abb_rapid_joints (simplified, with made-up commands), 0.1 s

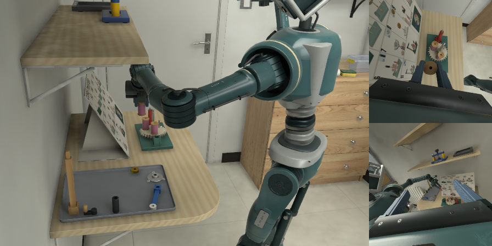R joints 47 48 20 110 -55 88 -7, 354 -270 572, 27 96 -7, 95 -28 -12, 110. L joints 60 67 -61 104 -90 58 -19, 513 257 210, 38 -46 -80, -77 -64 0, 30. Torso joints 498. Base. Camera -305 1224 729, 49 -76 -43, -83 -56 4
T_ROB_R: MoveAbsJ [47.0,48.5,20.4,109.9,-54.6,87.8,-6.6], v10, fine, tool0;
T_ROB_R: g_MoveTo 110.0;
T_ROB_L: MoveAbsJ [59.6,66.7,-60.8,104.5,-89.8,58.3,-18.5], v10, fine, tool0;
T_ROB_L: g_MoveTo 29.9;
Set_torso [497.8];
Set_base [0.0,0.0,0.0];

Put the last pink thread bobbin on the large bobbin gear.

T_ROB_L: MoveAbsJ [63.4,59.5,-60.2,101.3,-87.3,64.7,-24.1], v300, fine, tool0;
T_ROB_L: g_MoveTo 0.0;
Set_base [-0.3,0.0,0.0];
